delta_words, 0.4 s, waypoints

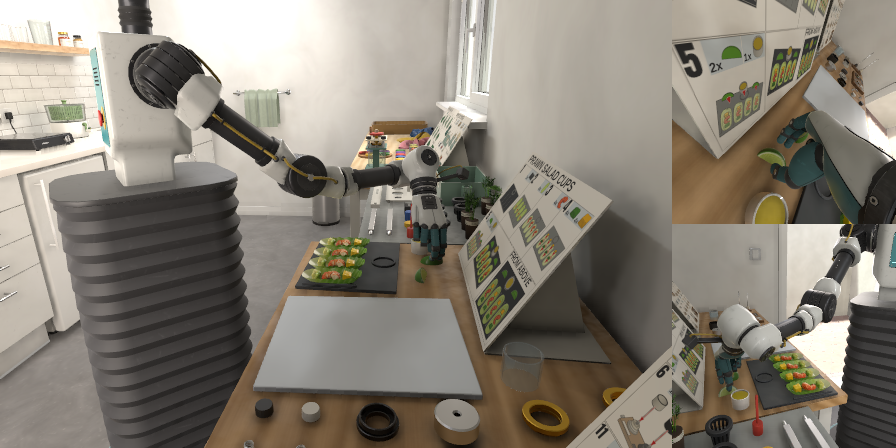R 226 402 969, 0 100 3, 4 3 -100, 32, tips 15 24 124, 23 70 125, 7 71 125, -10 40 66, -21 39 59. Base. Camera 434, -1 32 95, 100 2 0

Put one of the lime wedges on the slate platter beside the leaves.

R down 19 tipaway 0 close 1t500500500i500500500m500500500r500500500l500500499 B500500500
